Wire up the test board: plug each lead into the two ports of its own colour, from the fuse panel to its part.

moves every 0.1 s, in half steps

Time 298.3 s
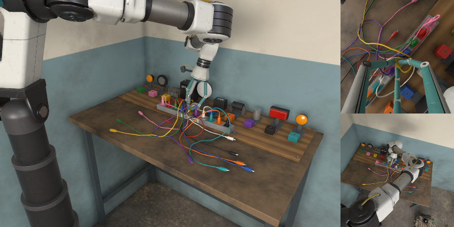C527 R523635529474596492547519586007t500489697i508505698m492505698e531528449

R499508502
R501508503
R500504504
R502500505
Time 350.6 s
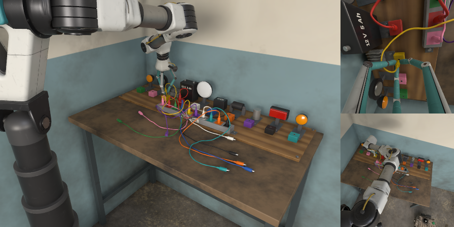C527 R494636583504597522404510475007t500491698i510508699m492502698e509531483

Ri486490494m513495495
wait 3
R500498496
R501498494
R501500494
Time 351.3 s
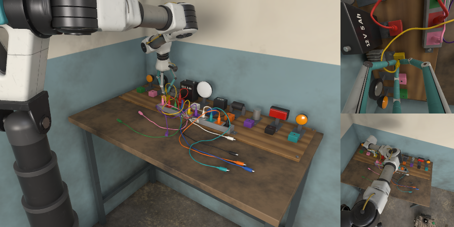C527 R494636583504597522404510475007t500491698i510508699m492502698e509531482

R500500496
R498502499
R498502499
R494502498
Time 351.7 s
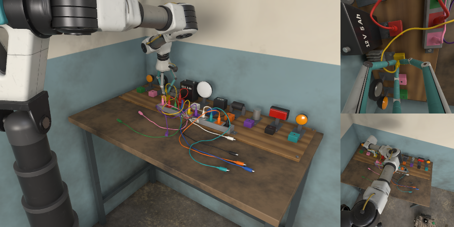C527 R494637583504597522404510475007t500491698i510508699m492502698e509531482

R495502496
R498504495
Rt500510496i484489493m515494494
R501504498t500512495i482488492m517493493
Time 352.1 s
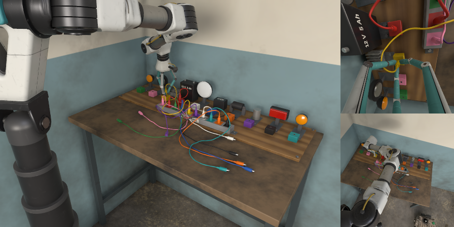C527 R494637583504597523404510475007t500491698i510507699m492502698e509531482

R499506497t500514495i480487491m519492492
R496506498t500513495
R495506496
R498508495
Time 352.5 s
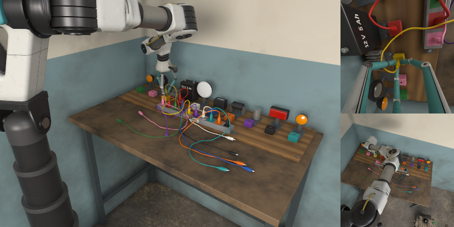C527 R494637583504597523404510475006t500492698i510508699m492502698e509532482

hold
R499508497
Re494500508
hold
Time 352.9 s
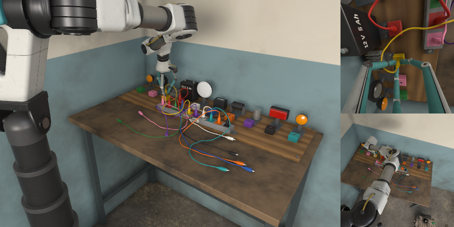C527 R494638583504597523404510475006t500492698i510508699m492502698e509532482

R497506497
R497506497
hold
hold
R497502497i481487492
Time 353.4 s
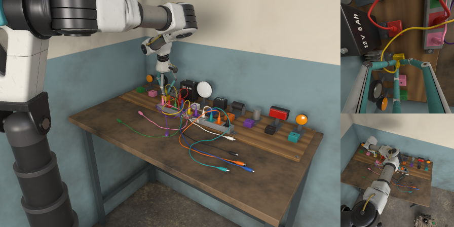C527 R494638582504597523404510475006t500492698i510508699m492502698e509531483

R495498496t500507498i487490495m512496496
R495496496t500499501i497496499m502502500
R495494496498500499500t500493502i503500501m495506502
R497488497491500501500t500493501i503500500m494507501
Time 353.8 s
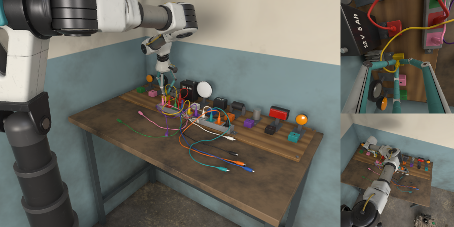C527 R494637582504597522404510475008t500490699i511507699m491502698e509531483

R498482499483500504500t500495501i503500500m495506501
R500472504476500505500t500499500m498501500
R498470506473500506500m500499500
R498466506473500506500t500501500m501499500
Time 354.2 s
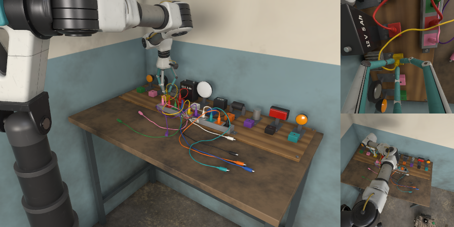C527 R494635582503599514404506474019t500484700i513507699m486508699e504530487

R497466503473500506500i499500500
R497472501481500505500
hold
hold
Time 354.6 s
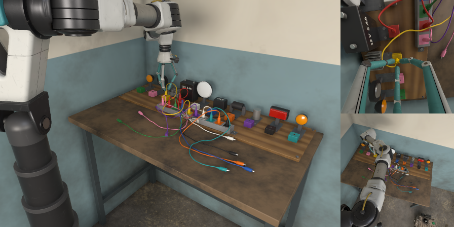C527 R494631582499600500403499474017t500485700i513507699m487508699e495530493

hold
hold
hold
R499496502
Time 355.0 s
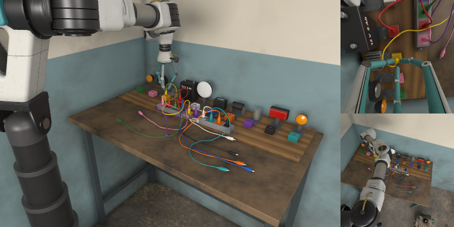C527 R494631582499600500403499474017t500485700i513507699m487508699e495530493

R501496503t500503500i498499500m502499500
R501498503t500505500i496498500m504498500
R499498502t500505500m504498500
Rt500505500i496498500m504498500
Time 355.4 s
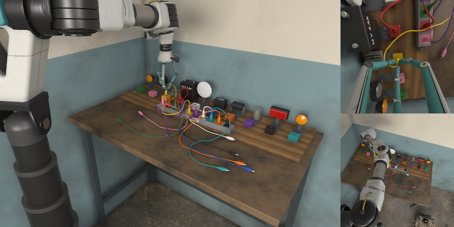C527 R494631583499600500403499474009t500490700i509506699m490506699e494530494

Rt500505500i496498500m504498500
Rt500505500i496498500m504498500
Rt500501500i500499500m500499500
Rt500506498i494496498m506496498
Rt500510496i489493495m512493495
Rt500513494i485491493m516491493
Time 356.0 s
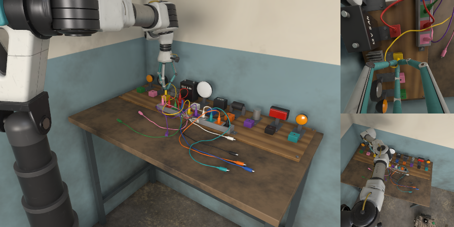C527 R494631583499600500403499474002t500494700i507504699m493504700e493530494

Rt500513495
hold
Ri486492494
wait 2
R497496492t500508497i491495496m509494496
R497498488t500507498i492495497m508495497
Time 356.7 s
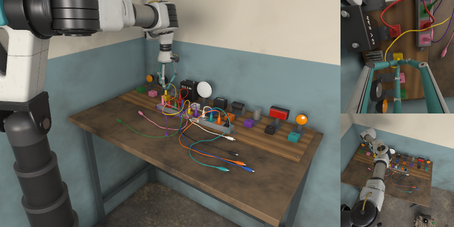C527 R494631583499600500403499474001t500494699i506504699m493504699e493530494

R497500488
R498504490t500507498i493496497
R499508493m508495497
R498512495i492495497
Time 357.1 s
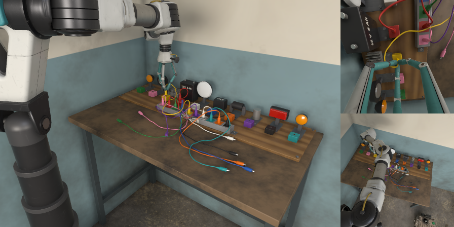C527 R494631582499600500403500474002t500494700i507504699m493505699e495530493

R498516495t500508497i491495496m509494496
R498520495i490494496m510494496
R499524493
R499526493
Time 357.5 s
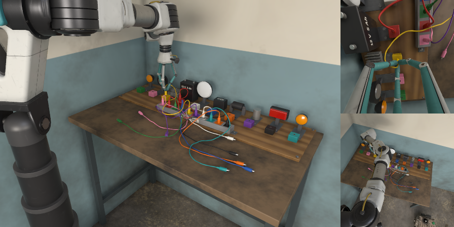C527 R494632582499600500403500474001t500495699i507504699m493505699e494531494

R499528493
R498526495
hold
R497524492
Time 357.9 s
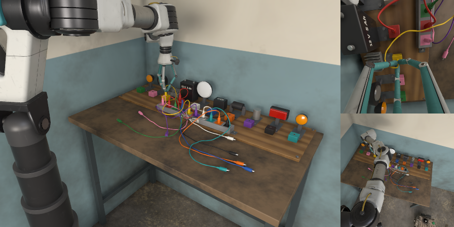C527 R494633582499600501403500474001t500495699i507503699m493505699e494532494

hold
hold
R497516492
R496508494
R496502494
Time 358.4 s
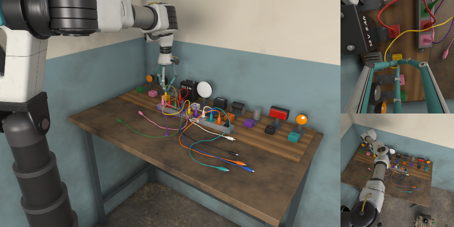C527 R494633582499600501403500474001t500495699i507503699m493504699e494532494

R496496494
R496494494
R495492496
hold
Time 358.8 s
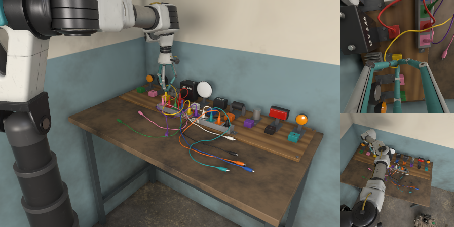C527 R494633582499600500403499474001t500495699i507503699m492504699e494532493

hold
hold
R495496496t500505498i492497497m508495497e491498507
R495498496t500497500i499501499m501499499
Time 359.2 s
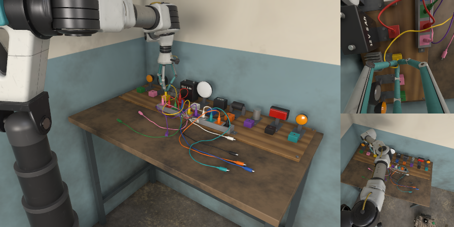C527 R494633582499600500403499474001t500495699i507503699m492504699e494531493

R495496496t500489500i507505500m494504500
R497488497t500487500i509507500m491506500
R499464491t500489501i509506501m491506501
R503438482t500496500m495502500
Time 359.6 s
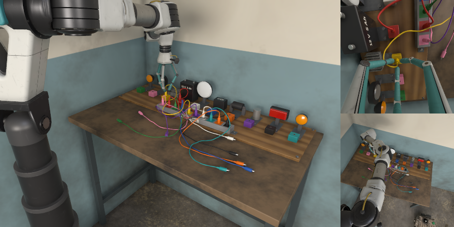C527 R494632582499600500403499474021t500483699i514508699m486509699e495530493

R513420455t500499500m499500500
R520416424500502500500
R529430393499508497500e610444410
R533444373498514495500e608452401
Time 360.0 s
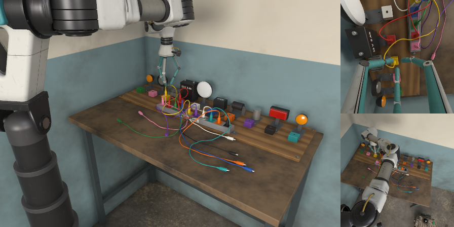C527 R497620573500600500403500475026t500481699i517510700m483509699e509522484

R535458363499520493500e601456393
R535468358497520492500
R536476356497520492500
R536482356497520492500
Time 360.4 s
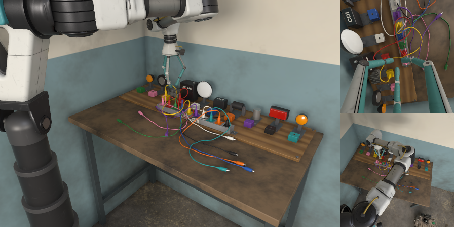C527 R504614552504600500401504485026t500481699i517510700m483509699e525515466

R536486356499518493500
R537490355499518493500
R537492355499516493500
R536494356497516492500
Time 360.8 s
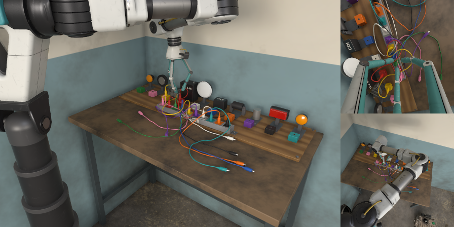C527 R510613529509600499400508495026t500481699i517510700m483509699e535515447

R536496356497516492500
R538498357498516495500
R538502357498516495500
R538504357499516493500
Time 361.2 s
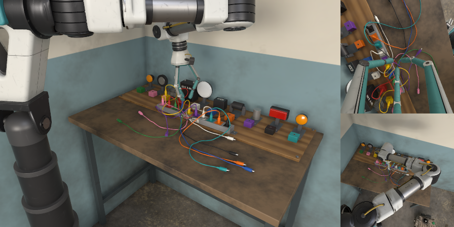C527 R516613510512599498401512502026t500481699i517510700m483509699e540516426

R538506357499516493500
R538508357499516493500
R538512357499516493500
R538514357497518492500
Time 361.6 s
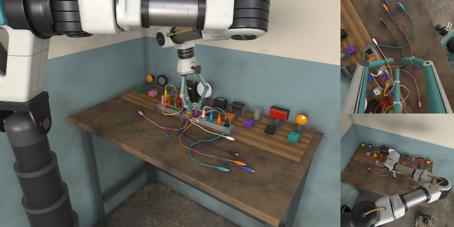C527 R524614485515599496402516512026t500481699i517510700m483509699e541517404

R537518359497518492500e472506364
R536522361498520490500e466506366
R535528363498522490500e461504372
R533536364498524490500e457498381
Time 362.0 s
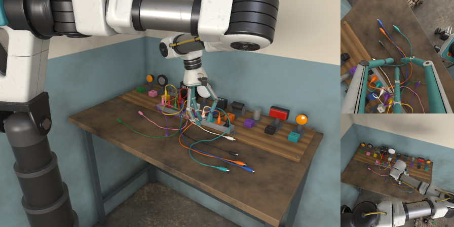C527 R530618463519598493405520522026t500481699i517510700m483509699e536518383

R531546372498526488500
R529558382498528488500
R523566406498526488500
R517572431498522488500e501478498
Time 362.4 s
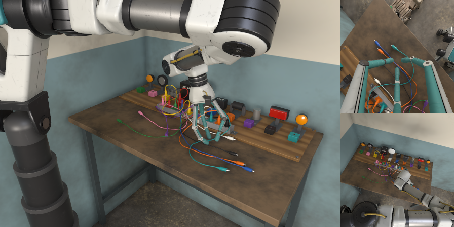C527 R536626443523597489410526535026t500481699i517510700m483509699e531516370

R509570458e513478530
R503562477e520478539
R499542491
R497522497500502500500
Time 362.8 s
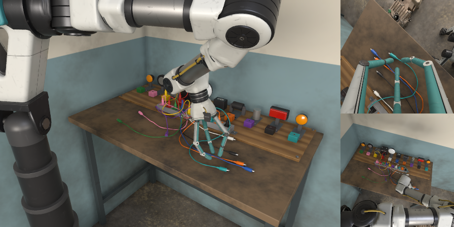C527 R537636438526596487413529540026t500481699i517510700m483509699e533513374

hold
hold
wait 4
R499498502
R498498504
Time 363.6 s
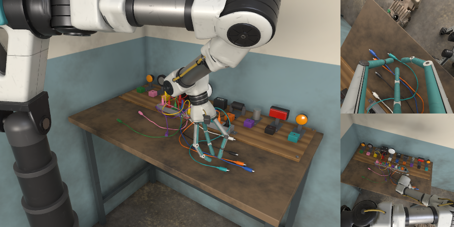C527 R537638438526596487413529541026t500481699i517510700m483509699e534513375

hold
hold
hold
hold
R511510494499498497500i499499500e504492511
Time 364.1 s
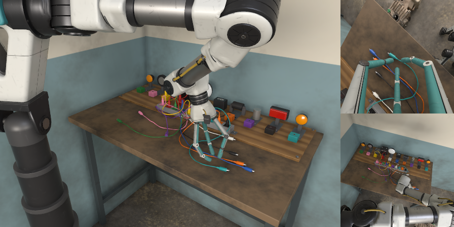C527 R537638438526596487413529541026t500481699i517510700m483509699e534513376

R523522488498498495500t500510497i487492495m513493496e508490517
R530532485t500502500i498499500m502499500e509494525
R530534485498500495500t500506499i492496498m508496498e510494528
R524532489t500518493i478487490m522487490e510494526
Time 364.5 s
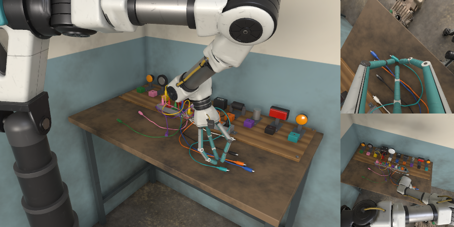C527 R542642436528595486414531540014t500486698i511506698m489506698e535512379

R517528492t500502499i496498499m504498499e509496524
R507522494t500492503i509506504m491506504e507502520
R503516497m491506504
R498514499t500496502i506504502
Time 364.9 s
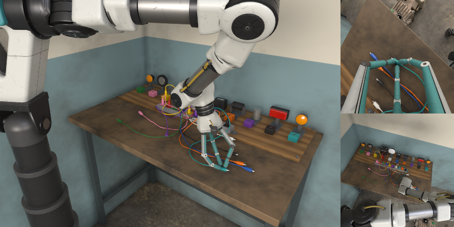C527 R544646435529595486414532540015t500485699i512507699m488507699e536512382

R498514499
R502512496
R506508496
R509508493
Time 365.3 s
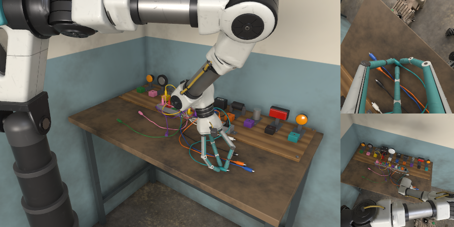C527 R544647435529595486414533540018t500485699i513508699m487508700e537512384

R511508494
R507508494
hold
Rt500501501
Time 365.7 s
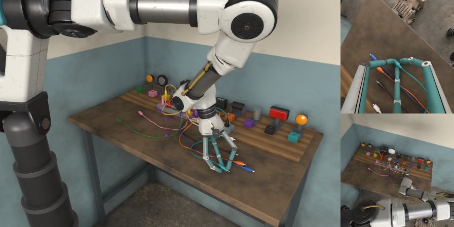C527 R546648435530595486414533540018t500485699i513508699m487507700e537512383

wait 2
Rt500500501
Rt500499501i498499500m503498500
R501506498497498497500i496498500m505497500
R501506498496498494500t500499500i496498500
R502506496496500494500t500502499i498499499m503498498e506502522
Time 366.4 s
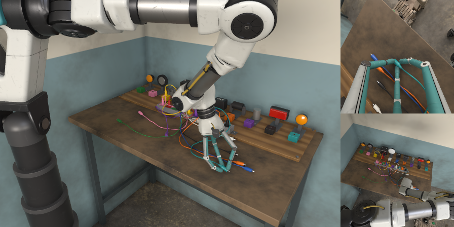C527 R546648435531594486414534539014t500485699i511506700m489506700e537513384

R503506497498500495500t500507498i493496497m509495496e505500519
Re504498511
R502502496i493495497
R499486497i492494496m509493496
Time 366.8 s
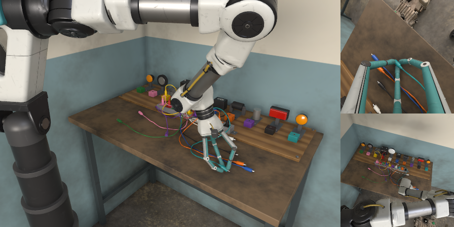C527 R547648434533593485415537539011t500487698i510507699m490507699e537512386

R496468498t500506499i491493496m510492496
R494448499t500508498i490493496m512491495
R490434502t500510497i489494496m512493495
R490444502t500511496i488494495m513492494
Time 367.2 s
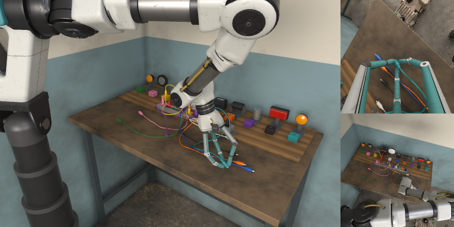C527 R546642434533593485415536539009t500487699i509505698m491505699e536510382

Rt500512496i486493495m514491494
R496484500i486492494m515491493
hold
hold
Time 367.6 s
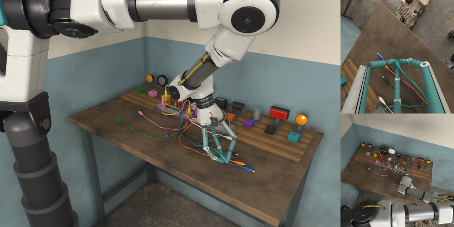C527 R546638435533593485415536539008t500488698i509505698m491505698e535508380

hold
R506472502t500514495i484491493m517489492
R517446505t500516494i481489491m520487490
R540424513i480489491
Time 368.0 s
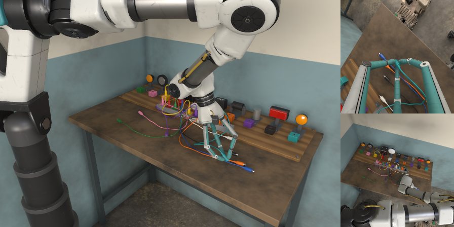C527 R547635435533593485415537539008t500488698i508505698m492505698e534507378

R562420518t500516494
R575430524e489490476
R578444525e494498484
R571458522
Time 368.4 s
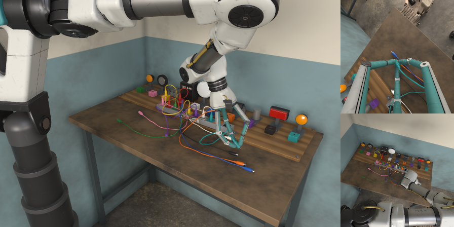C527 R557624438533593485415536539008t500488698i508505698m492505698e532504373

R558470516
R539480510
hold
hold
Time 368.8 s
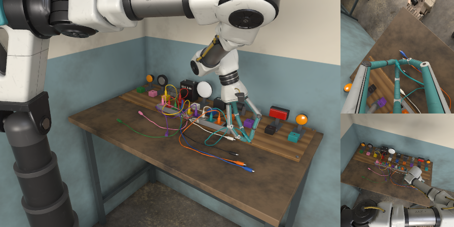C527 R565621440533593485415536539008t500488698i508505698m492505698e532505373

R499496502
hold
hold
B501500500
B509497500
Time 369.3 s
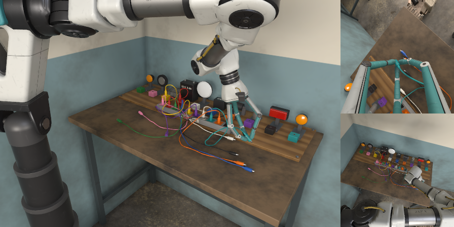C527 R565621441533593485415537539008t500488698i508505698m492505698e532505374

B522490500
B535484499
B539482499
B533485500
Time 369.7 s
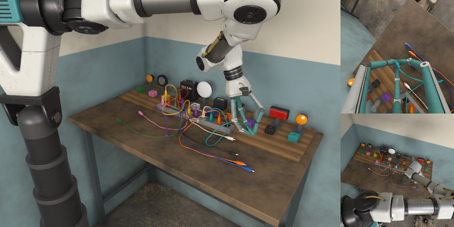C527 R572621452533593485415537539008t500488698i508505698m492505698e539505385

Ri481488491m520486490 B518492500
hold
hold
hold
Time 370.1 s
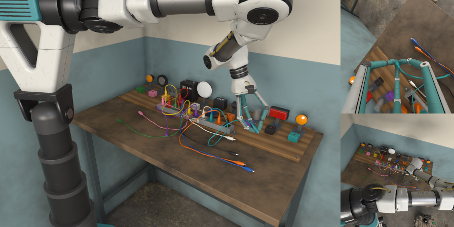C527 R576621455533593485415536539008t500488698i508505698m492504698e542504389

hold
hold
hold
hold
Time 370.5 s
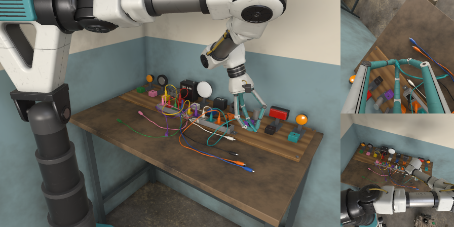C527 R574620456533593485416537539008t500488698i508505698m492504698e542505389

hold
hold
hold
R504478502504506502500
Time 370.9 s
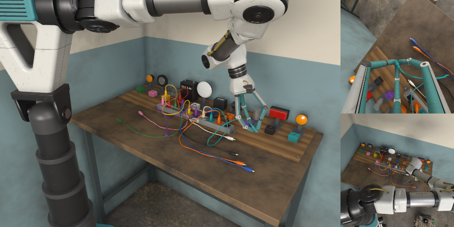C527 R575621456533593485415536539008t500488698i508505698m492504698e542505389

R511462505506514501500t500522491i475485487m526483486
R522452510512524503500t500523490i474484486m527482485
R528454510518534503500
R538458514520540504500m528481485
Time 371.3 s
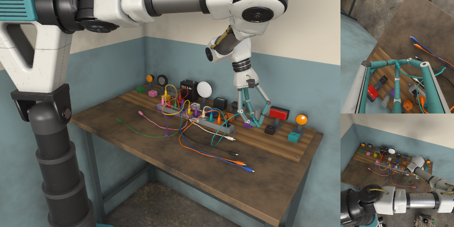C527 R578615457530594486420533549007t500489697i508505698m492505698e541504386

R543462516522542505500
R549466519522542505500
R554470521522544505500e502516501
R558472523524544506500e505520504
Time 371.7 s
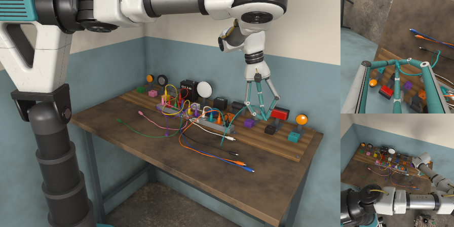C527 R585610460525596491433524570007t500489697i508505698m492505698e540505385

R560476524524544506500e507522509
R561478524524544504500
R561484524523542503500
R563484525523542503500
